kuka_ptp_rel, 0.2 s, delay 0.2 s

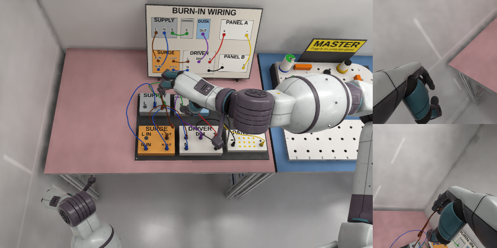R joints 107 39 -74 127 54 -67 61, 590 70 506, 35 25 -90, 75 51 43, 55, tips 22 20 153, 33 96 155, 9 96 154. L joints 10 16 20 126 -10 -103 38, 479 510 74, -1 1 -100, -49 -87 0, 10, tips 25 -36 133, 26 -80 135, 9 -54 93. Torso joints 552. Base. Camera 216 198 1201, 38 -18 -91, -28 -96 7

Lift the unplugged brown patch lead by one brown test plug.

R: PTP_REL {A1 -0.04, A2 -4.54, A3 -0.90, A4 -3.22, A5 -1.70, A6 -0.67, A7 1.08}
R: GRIP(55.1)
L: PTP_REL {A1 -0.16, A2 -0.04, A3 -0.04, A4 -0.13, A5 -0.05, A6 0.12, A7 0.02}
L: GRIP(10.1)
SET_torso({t1 0.8})
